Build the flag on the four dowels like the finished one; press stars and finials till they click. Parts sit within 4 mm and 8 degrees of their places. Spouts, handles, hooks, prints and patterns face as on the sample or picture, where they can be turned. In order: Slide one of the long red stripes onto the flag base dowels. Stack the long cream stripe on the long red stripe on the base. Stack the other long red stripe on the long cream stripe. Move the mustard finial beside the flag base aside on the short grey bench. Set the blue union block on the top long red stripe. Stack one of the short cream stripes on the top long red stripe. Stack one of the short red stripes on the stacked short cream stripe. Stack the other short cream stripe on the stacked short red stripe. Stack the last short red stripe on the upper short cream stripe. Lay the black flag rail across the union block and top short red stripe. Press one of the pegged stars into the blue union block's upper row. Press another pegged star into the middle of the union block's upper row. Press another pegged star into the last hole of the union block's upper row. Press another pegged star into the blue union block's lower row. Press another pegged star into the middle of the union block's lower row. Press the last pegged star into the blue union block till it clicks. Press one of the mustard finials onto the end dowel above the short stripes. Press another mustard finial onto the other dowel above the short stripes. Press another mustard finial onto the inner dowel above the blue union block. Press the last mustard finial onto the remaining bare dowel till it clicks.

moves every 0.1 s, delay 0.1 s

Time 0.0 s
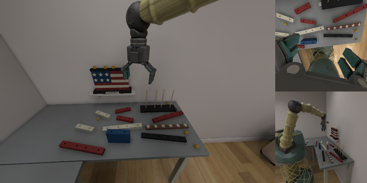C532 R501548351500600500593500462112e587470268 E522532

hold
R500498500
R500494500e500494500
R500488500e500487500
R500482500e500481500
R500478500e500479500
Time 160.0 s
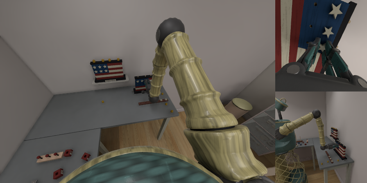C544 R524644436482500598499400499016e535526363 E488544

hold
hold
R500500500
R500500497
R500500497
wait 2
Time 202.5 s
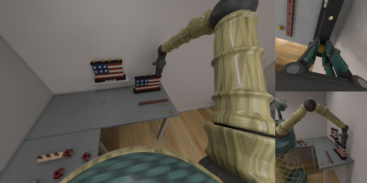C544 R553630451499600501482499598017e580508352 E488544

R500506501
R500499501
R500498501
hold
R499497501
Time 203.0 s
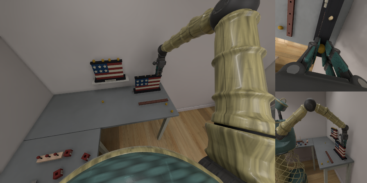C544 R553629450499600500482499598017e580507351 E488544

hold
R499497501500500500517
hold
hold
R500500499
R500499499
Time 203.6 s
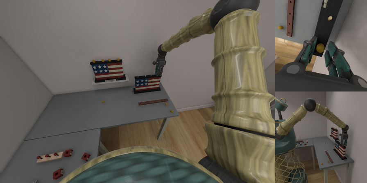C544 R553629451499600500482499598034e580507351 E488544

R500492500
R500485498
R501484491
R503488481
R506496467
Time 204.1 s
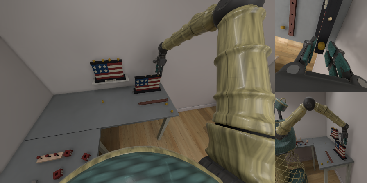C544 R553624449499600501482499598034e581504349 E488544

R510504456
R514515452
R516525454
R515533459
R514537461
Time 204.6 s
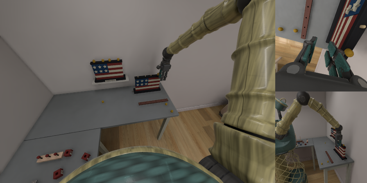C544 R559627430499600501482499598034e588494339 E488544

R513538462499500499500
R512538462
R511540462
R511540463
R510540464
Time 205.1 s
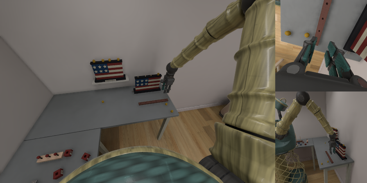C544 R567650407500600501482499598034e590495339 E488544

R510537468
R506529478
R503520488
R501510495
hold
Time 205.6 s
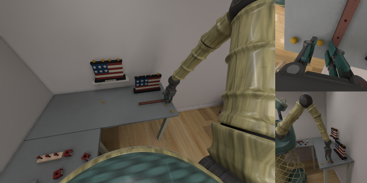C544 R571667393500600500482500598034e588501344 E488544

hold
hold
R500503500
R500509500
R500515500
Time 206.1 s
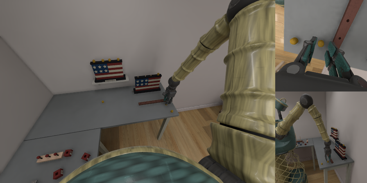C544 R571669392500600500482500598034e588502345 E488544

R500517500
R500515500
R500511500
hold
hold
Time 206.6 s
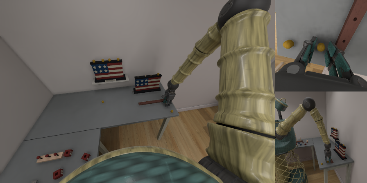C544 R571677392500600500482500598034e586508350 E488544

R499499500
hold
R499500500500501500466
hold
hold
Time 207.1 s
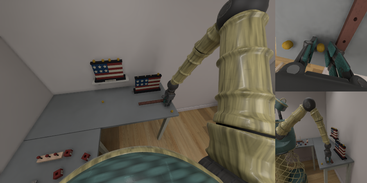C544 R571677392500600500483500598030e586508350 E488544

hold
R500498499
R500492500
R499483501
R493474508
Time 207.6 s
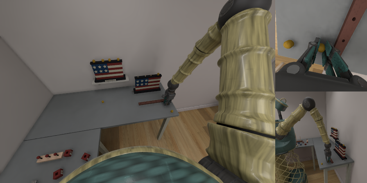C544 R571675393500600500483500599017e586507349 E488544

R487468515
R481464524
R478462529
R476461531
R476461531
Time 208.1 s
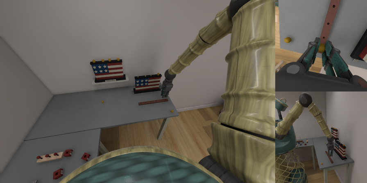C544 R563656404500600500483500599017e586498343 E488544

R476461532
R476462531
R476462531
R475462532
R474464533
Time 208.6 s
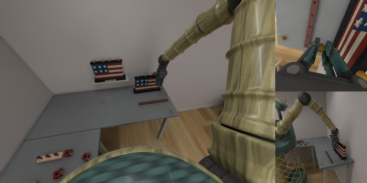C544 R549635421500600500483500599017e581494341 E488544

R474467535
R473473537
R471481538
R474492534
R478500528
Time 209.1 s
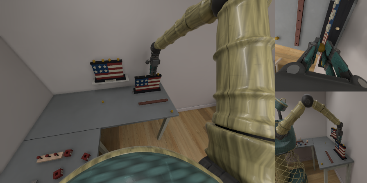C544 R535621441500600500483500599017e572497345 E488544

R487503516
R496503505
hold
hold
hold
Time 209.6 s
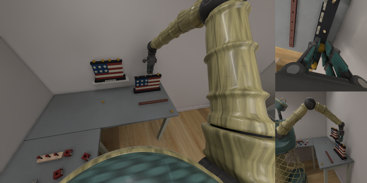C544 R530622447500600500483500599017e567502350 E488544

hold
hold
R504502500
R508504501500499500500
R509506501
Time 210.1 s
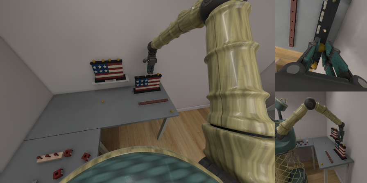C544 R531623447500600500483500598017e567502350 E488544

R509506501500500501500
R505505501
R501504500
R499505500
R499506500
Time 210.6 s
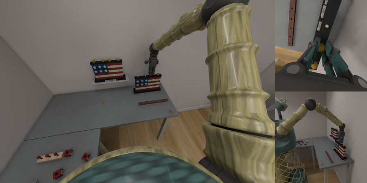C544 R534626447499600500482500598017e570504351 E488544

R500506500
R500507500501500500500
R500504500
hold
hold
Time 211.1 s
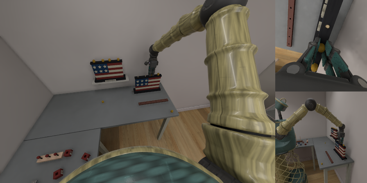C544 R534628447499600501482499598017e570505352 E488544

hold
hold
R500506500
R500511500
R500512500
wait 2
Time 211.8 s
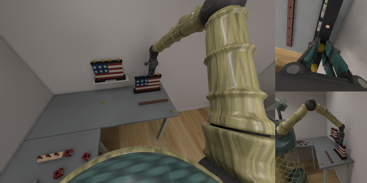C544 R534628448499600501482499598017e570505353 E488544

R500505501
R500500501
R500499501
hold
hold
R500498501500500500523
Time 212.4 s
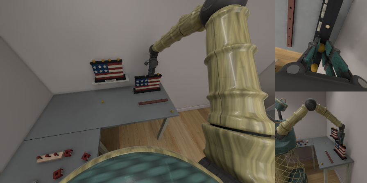C544 R534628447499600501482499598017e570505352 E488544

hold
R500499500
hold
R499496500
R499489500
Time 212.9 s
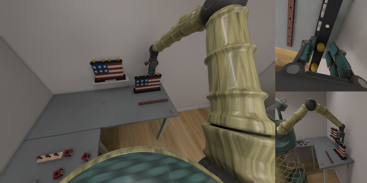C544 R534628447499600500482499598041e570505352 E488544

R500485496
R501485490
R504489480
R508496467
R513502458
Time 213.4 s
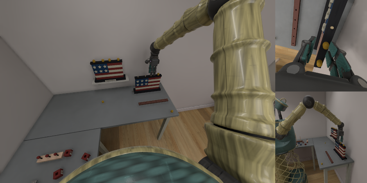C544 R536622441499600501482499598040e572499347 E488544

R518505454
R521507453
R523509454
R523512456499500499500
R525514458
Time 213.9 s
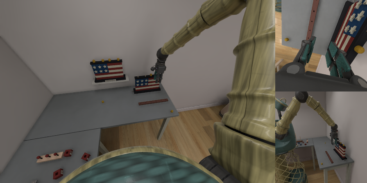C544 R546626416499600501482499598040e580487335 E488544

R525517459
R525521461
R525525463
R525529465
R524531467
